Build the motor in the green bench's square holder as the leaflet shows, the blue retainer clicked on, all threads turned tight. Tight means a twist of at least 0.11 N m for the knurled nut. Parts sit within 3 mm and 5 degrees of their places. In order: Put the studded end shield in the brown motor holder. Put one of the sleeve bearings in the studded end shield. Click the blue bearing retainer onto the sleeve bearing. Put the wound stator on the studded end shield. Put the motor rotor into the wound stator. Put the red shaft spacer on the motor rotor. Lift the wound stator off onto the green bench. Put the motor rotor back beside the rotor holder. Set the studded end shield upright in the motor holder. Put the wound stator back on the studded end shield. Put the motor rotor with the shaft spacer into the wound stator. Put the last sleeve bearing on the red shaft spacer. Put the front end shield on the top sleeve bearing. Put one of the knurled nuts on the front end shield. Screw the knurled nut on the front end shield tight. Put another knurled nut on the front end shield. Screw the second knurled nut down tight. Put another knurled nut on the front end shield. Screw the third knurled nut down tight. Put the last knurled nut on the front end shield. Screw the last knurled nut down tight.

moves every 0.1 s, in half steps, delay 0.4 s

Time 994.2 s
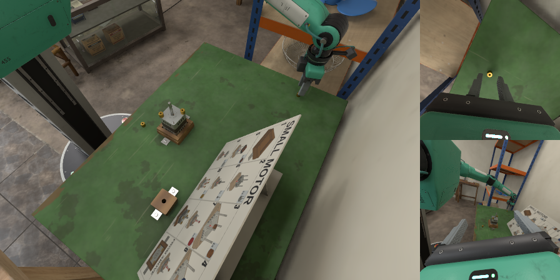C560 R387569289564508576571458444110e276610281 L581643387502600500478500402034e505561435

L497516503
hold
hold
L498498501500500500466
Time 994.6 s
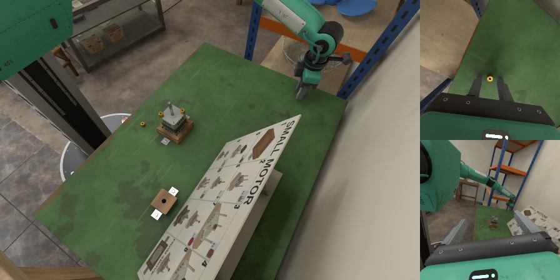C560 R387569289564508576571458444110e277611280 L581650387501600500479500402034e504566433

hold
hold
hold
hold
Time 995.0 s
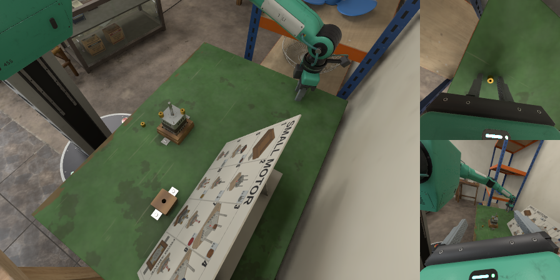C560 R387569289564508576571458444110e277611280 L581650387501600500479500402024e504566433

hold
L490478497500502500500
L479458488500504500500
L457448472500506500500
L435452457500506500500
L418456445500502500500
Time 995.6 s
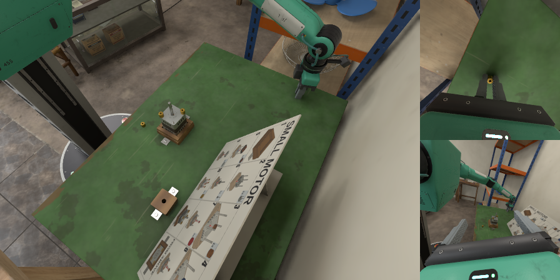C560 R387569289564508576571458444110e277611280 L581649386501600500479500402013e504565434

L412460441501496502500
L408464440499486503500
L409464442499480503500
L405464446498476501500e499460498
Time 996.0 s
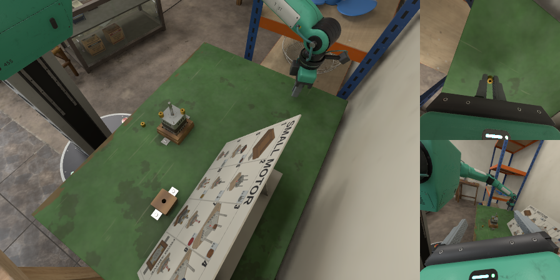C560 R387569289564508576571458444110e277611280 L569640378502600500476501403013e505556442

L402464449501476502500e498462494
L400462454501476502500e498468494
L397464459501476502500e498474494
L397462465500476500500e497470497
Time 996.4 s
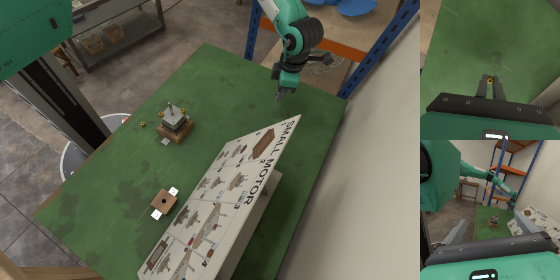C560 R387569289564508576571458444110e277611280 L552633368502600499486500401013e505548444

L395462472500476500500e497470497
L394464481501476502500e496468495
L392464486501476502500
L391464495499478503500
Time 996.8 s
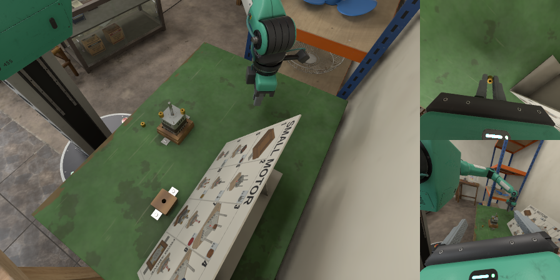C560 R387569289564508576571458444110e277611280 L532626359502600500503500400013e504541444

L392464501499478503500
L392464505501476502500
L391466508501476502500
L389468508500476500500e494468487
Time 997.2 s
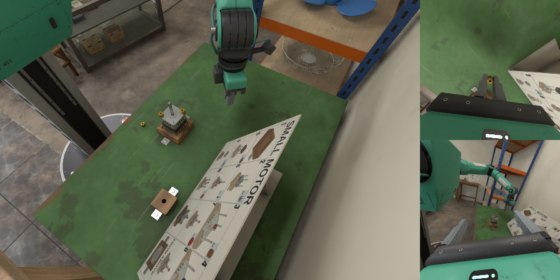C560 R387569289564508576571458444110e277611280 L509619355502600500520499402013e503534444

L393478509501476502500e494468481
L415504506501472502500e499490473
L444534504501468502500e504510473
L473554503500466500500
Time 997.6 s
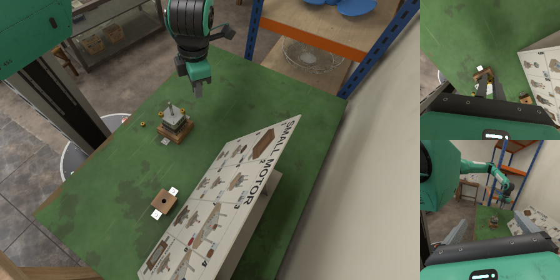C560 R387569289564508576571458444110e277611280 L484612356502600499539499408013e502528444

L491560503500466500500
L497552503498468501500
L499540504498470501500
L501520502498480501500
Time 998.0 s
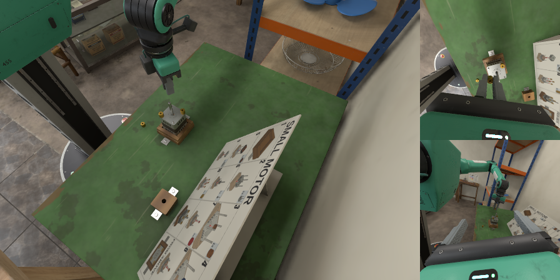C560 R387569289564508576571458444110e277611280 L472615357502600500555499417013e502528438

L501506502500492500500
hold
L499498503
hold
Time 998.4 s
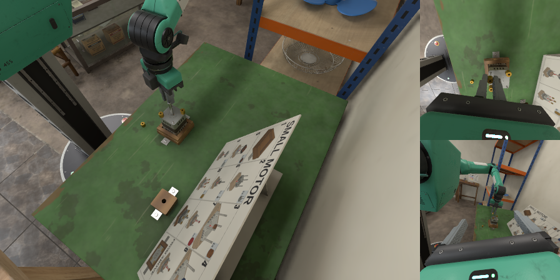C560 R387569289564508576571458444110e277611280 L471625357501600500572499431013e503533437

hold
hold
L499500504
hold
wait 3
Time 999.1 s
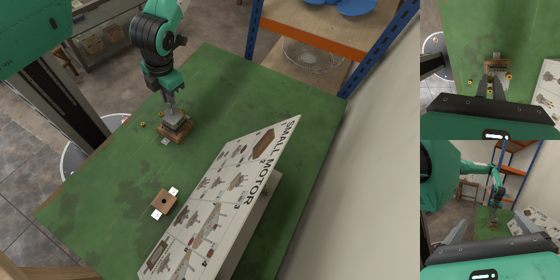C560 R387569289564508576571458444110e277611280 L471626357501600500573499432013e503533436

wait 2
L501500502
L503504501
L503506501
L503508501
L501508502
L499508503
L499508503
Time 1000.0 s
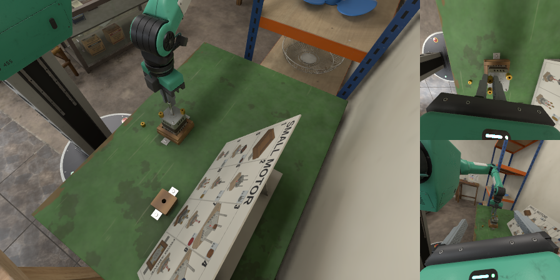C560 R387569289564508576571458444110e277611280 L472627357501600500573499432013e503534436

L499508503
L499508503
hold
hold
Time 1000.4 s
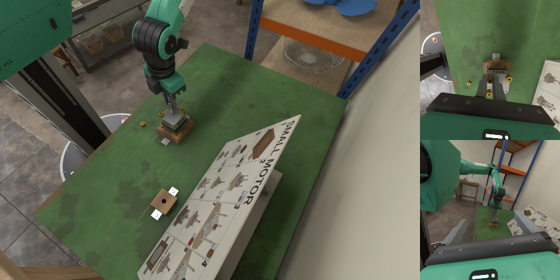C560 R387569289564508576571458444110e277611280 L472629357501600500573499432013e504535436

hold
L501500502500550500500e499496496
L501500502500598500500
L501500502500622500500e499494496
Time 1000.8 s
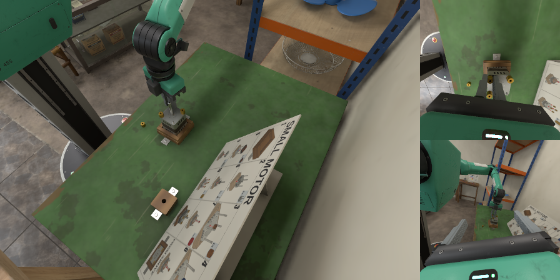C560 R387569289564508576571458444110e277611280 L472630357501600500573499432013e504536436

L503500501500624500500
L503500501500624500500
L502500499500624500500e501498497
L502500499498624501500
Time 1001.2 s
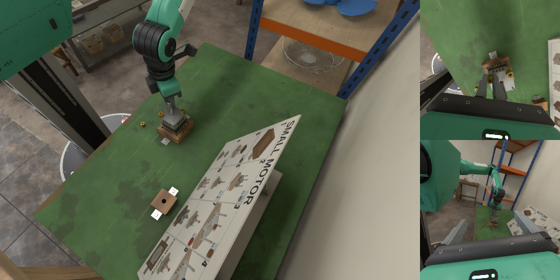C560 R387569289564508576571458444110e277611280 L472630357501600500527500404013e504535435

L502500499498626501500e499496496
L502500499497626499500
L500500500499624498500
L501500497500624500500e501500496
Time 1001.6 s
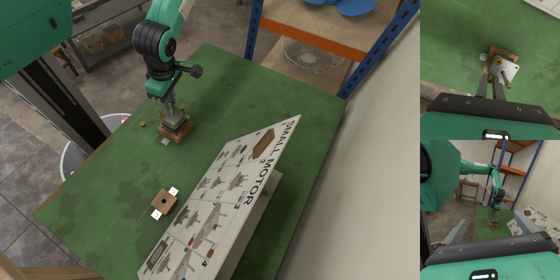C560 R387569289564508576571458444110e277611280 L472630358501600501442501418013e504535435

L501500497500624500500
L499500498498626501500e499496498
L499500498498626501500
L499500498498624501500e499496498
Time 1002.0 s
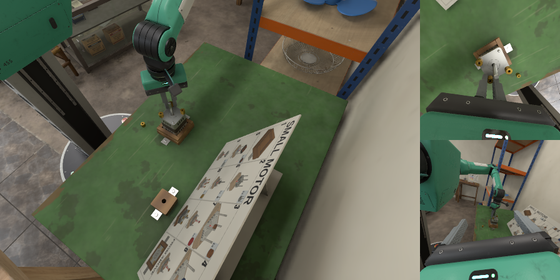C560 R387569289564508576571458444110e277611280 L472630358501600501400501493013e503534435

L499500498498624501500
L499500498500626500500
L499500498500626500500e499498498
L500500500500624500500
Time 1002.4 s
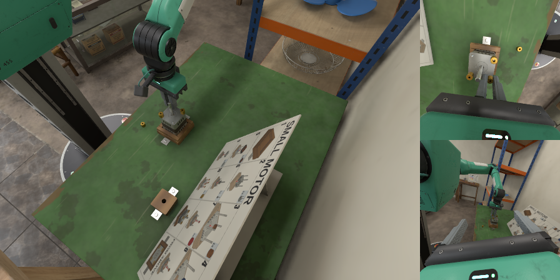C560 R387569289564508576571458444110e277611280 L472630358501600500432501573013e503533435

L498500501500624500500
L498500501500624500500e501498497
L498498501500624500500
L498498501500626500500
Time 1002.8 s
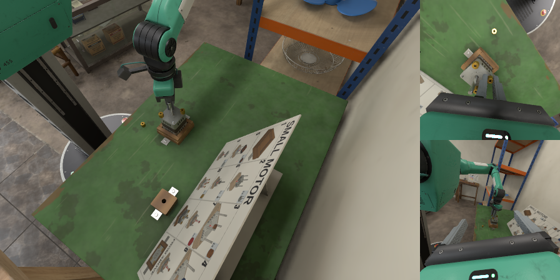C560 R387569289564508576571458444110e277611280 L472630357502600500514500599013e503533434

L499498503500624500500e499502498
L501498502500624500500
L501498502500614500500e499498496
L501498502500574500500
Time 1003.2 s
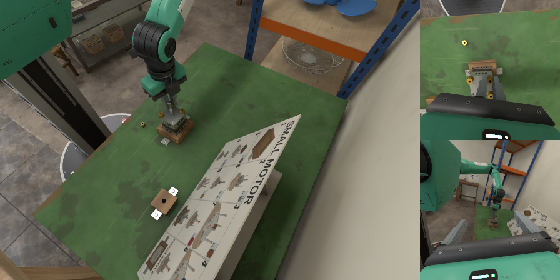C560 R387569289564508576571458444110e277611280 L472630357502600500586499551013e503533434

hold
hold
L501498502500500500500
hold
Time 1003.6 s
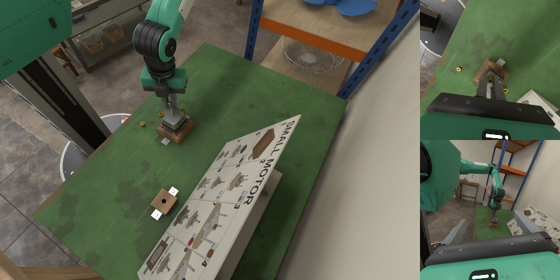C560 R387569289564508576571458444110e277611280 L472630357501600500598499479013e503533434

hold
L499500503500450500510
L499500503500400500507e499498496
L499498503500378500500
L499498503500376500500
L499500503500374500500e502506499
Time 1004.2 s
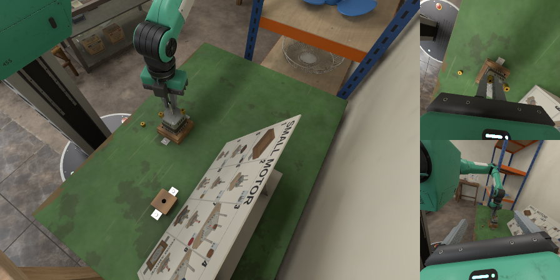C560 R387569289564508576571458444110e277611280 L472630357501600500598499480015e503533434

L501500502500376500500
L501498502500376500500e499498498
L499498503500374500500
L499498503499374498500
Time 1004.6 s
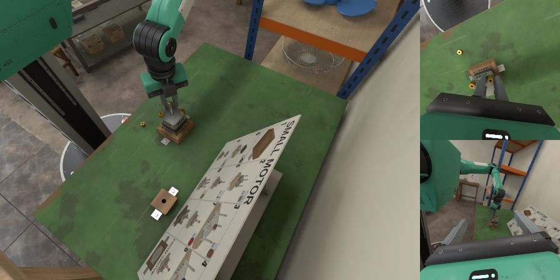C560 R387569289564508576571458444110e277611280 L472630357501600500579499562020e503533434

L499498503499376498500e500500500
L499498503498376501500
L499498503498376501500
L499500503500374500500e502502499
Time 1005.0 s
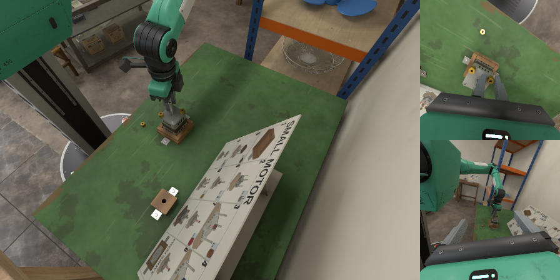C560 R387569289564508576571458444110e277611280 L472630357501600500500500600020e503533434

L499500503500374500500
L499498503500376500500
L499500504500376500500e500502500
L501498502499376498500
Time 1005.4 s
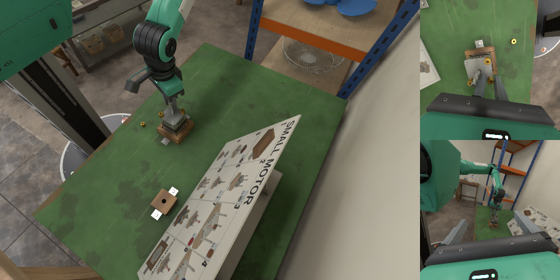C560 R387569289564508576571458444110e277611280 L472630357501600500422501563020e503534435

L501498502499374498500
L499498503500374500500e501504502
L499500503500376500500
L499500503500376500500e499498498
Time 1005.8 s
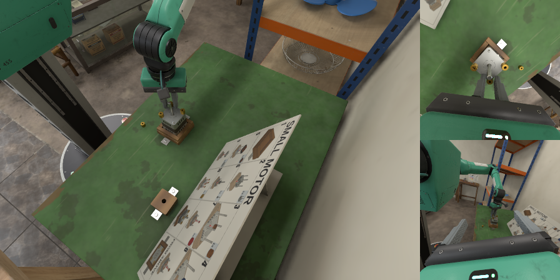C560 R387569289564508576571458444110e277611280 L472630357501600500402501478020e503534435

L499498503500376500500
L499498503499374498500
L499498503499390498480
L499500503500474500500e502500499
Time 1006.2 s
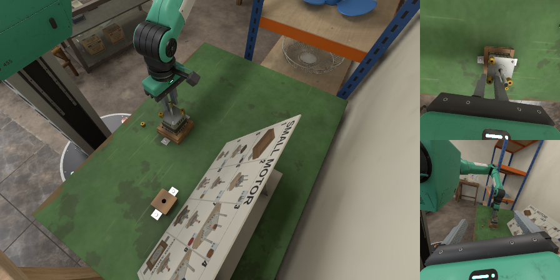C560 R387569289564508576571458444110e277611280 L472630357501600500456501410020e504535435

L499498503500566500500
L501498502500616500500
L501498502500626500500e499498498
L501498502500626500500
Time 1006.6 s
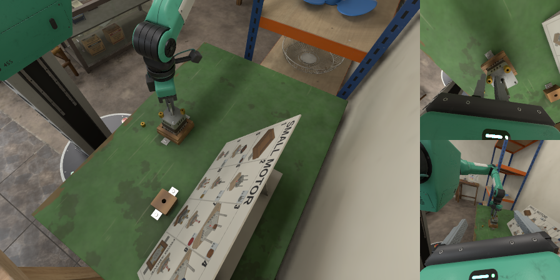C560 R387569289564508576571458444110e277611280 L472630357501600500528500404013e504535435

L500498500500624500500e499494496
L501498502500624500500
L500498500500626500500e499496496
L501498502500626500500
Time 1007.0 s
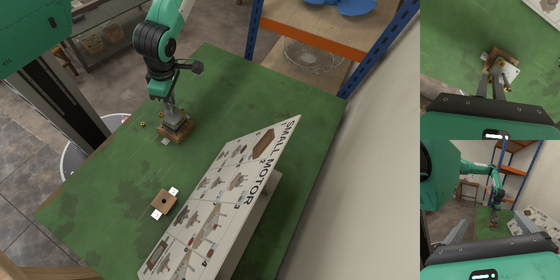C560 R387569289564508576571458444110e277610281 L472630357501600500456501410013e504535435

L500498500500624500500e499494496
L501498502500624500500
L500498500500626500500
L500498500500626500500e501500497
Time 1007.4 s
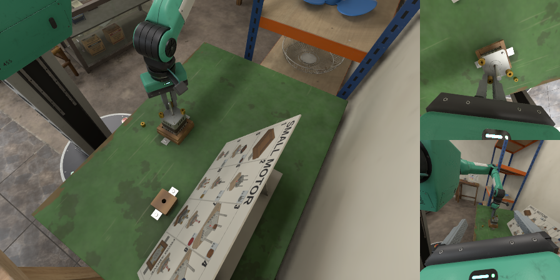C560 R387569289564508576571458444110e277611280 L472630357501600500402501479013e503534435

L501498502498624501500
L501498502498624501500e499496498
L501498502500624500500
L500498500500626500500e498494494
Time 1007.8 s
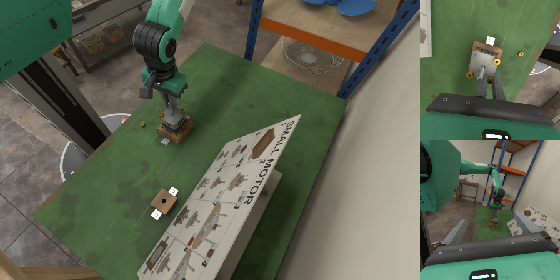C560 R387569289564508576571458444110e277611280 L472630357501600500423501563013e503534434

L500498500500626500500
L500498500500624500500e499496498
L501498502500624500500
L501498502499626498500e499496498
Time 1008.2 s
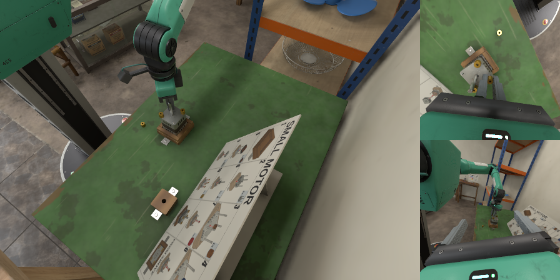C560 R387569289564508576571458444110e277611280 L472630357501600500501500600013e503533434

L501498502499626498500
L499498503500624500500e499494498
L499498503500616500500
L499498503500576500500
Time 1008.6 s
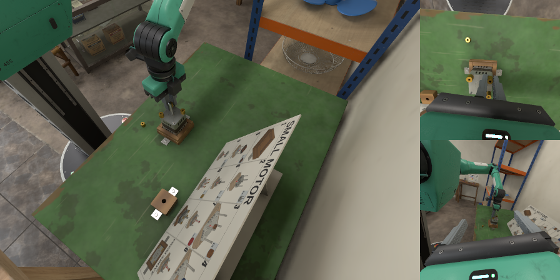C560 R387569289564508576571458444110e277611280 L472630357501600500579499562013e503533434

hold
hold
hold
L501498502500450500510
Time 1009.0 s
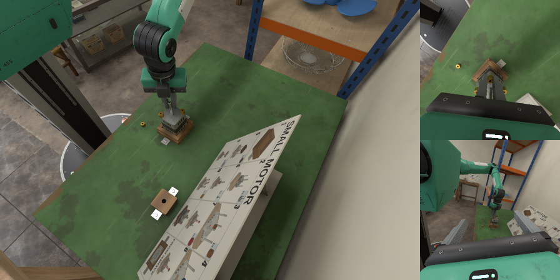C560 R387569289564508576571458444110e277611280 L472630357501600500598499479012e503533434

L501498502500400500508e499498498
L499498503500378500500
L499498503500376500500
L499498503500374500500e502502499
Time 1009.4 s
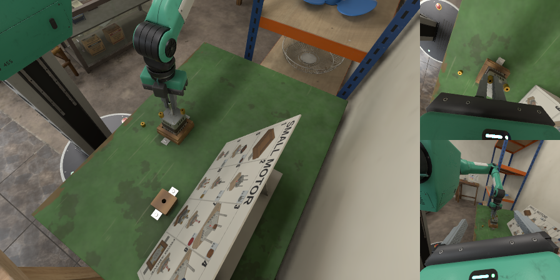C560 R387569289564508576571458444110e277611280 L472630357501600500598499480012e503533434

L499498503500374500500
L499500503499376498500
L499500503499376498500e501504502
L501498502498376501500
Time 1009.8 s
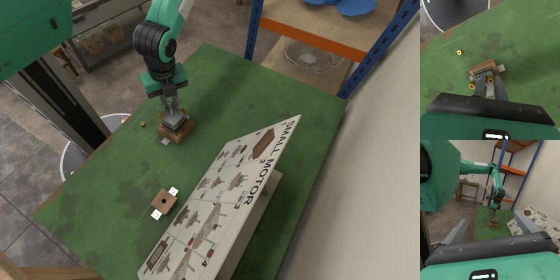C560 R387569289564508576571458444110e277611280 L472630357501600500579499562020e503533434

L499498503498374501500e501500502
L499498503500374500500
L499498503500376500500e499498498
L499500503500376500500
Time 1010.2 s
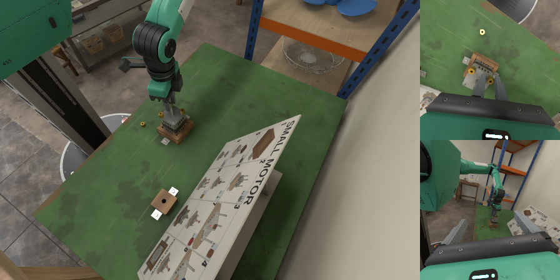C560 R387570289564508576571458444110e277611280 L472630357502600500501500600020e503534434

L501498502499374498500
L501498502499374498500e500500500
L499500503500376500500
L499498503500376500500
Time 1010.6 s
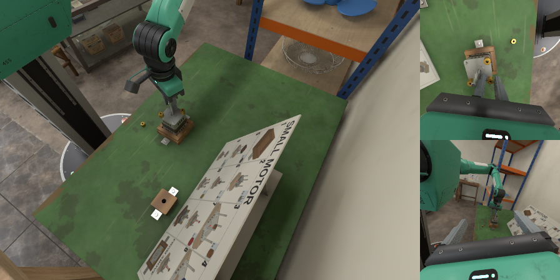C560 R387570289564508576571458444110e277611280 L472630357501600500422501563020e503534434

L499498503499376498500e503504501
L499500504499376498500e500498500
L499500503498374501500
L499500503498374501500
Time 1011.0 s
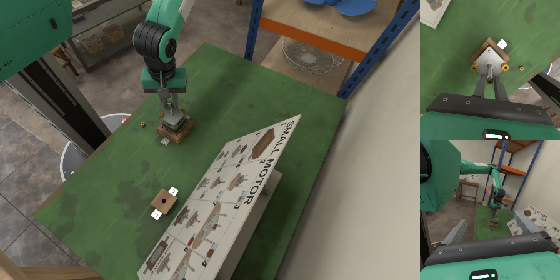C560 R387569289564508576571458444110e277611280 L472630357501600500402501478020e503534435

L501496502500376500500e502502499
L499498503500376500500
L499498503500392500480e499498496
L499502503500474500500
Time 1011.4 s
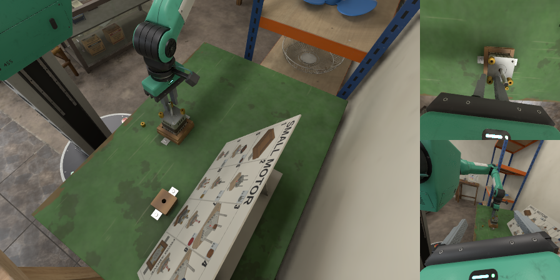C560 R387569289564508576571458444110e277611280 L472630357501600499467500406020e504535436

L501498502500566500500
L500498500500614500500e501500496
L500498500500626500500
L500498500500626500500e499492496
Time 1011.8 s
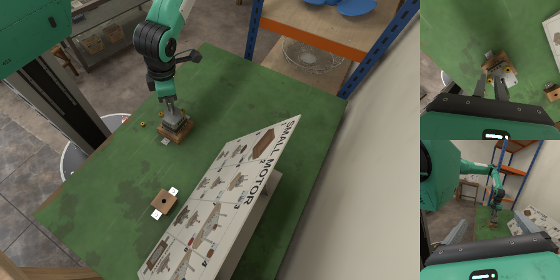C560 R387570289564508576571458444110e277611280 L472630357501600500532499405013e504535435

L501498502500626500500
L501498502500626500500
L501498502500624500500e501496497
L501498502498624501500
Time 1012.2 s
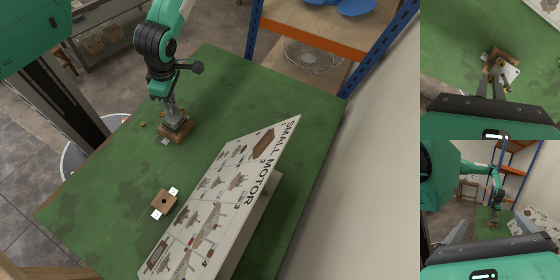C560 R387569289564508576571458444110e277611280 L472630357501600500456501410013e504534435

L501498502498624501500
L501498502500624500500e499498498
L501498502500626500500
L500498500500626500500e499494496
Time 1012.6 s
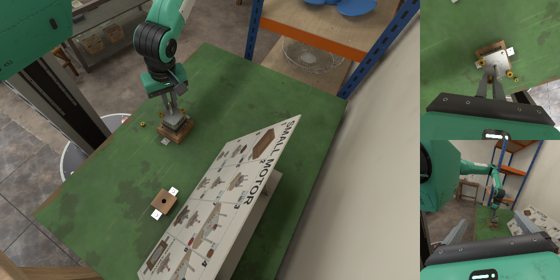C560 R387569289564508576571458444110e277610280 L472630357501600500402501479013e504534435

L500498500498624501500
L501498502498624501500e497494499
L501498502500626500500
L500498500499626498500
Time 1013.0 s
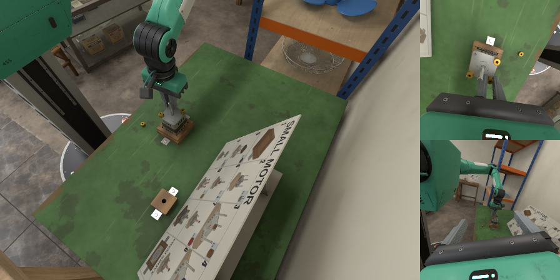C560 R387569289564508576571458444110e277611280 L472630357501600500423501563013e503534434

L500498500500624500500e501500497
L500498500500624500500
L500498500500624500500e499494498
L500498500498626501500
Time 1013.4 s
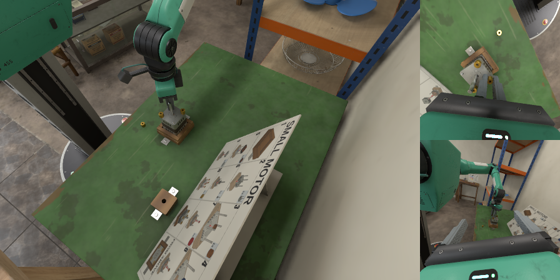C560 R387569289564508576571458444110e277611280 L472630357501600500501500600013e503533434

L500498500500626500500e499494498
L500498500499624498500
L500498500499616498500
L500498500500574500500
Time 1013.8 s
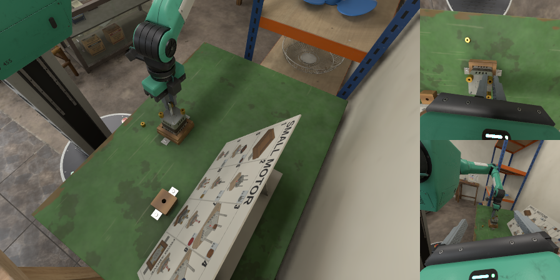C560 R387569289564508576571458444110e277611280 L472630358501600500579499562013e503533434

L500498500500530500500
hold
hold
L500498500497450499510e499496498
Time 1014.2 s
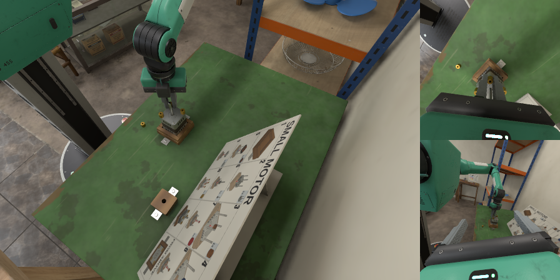C560 R387569289564508576571458444110e277611280 L472630357501600500598499482013e503533434

L500498500497400499508
L499498503500376500500e500496500
L497498503500374500500
L499498503500374500500
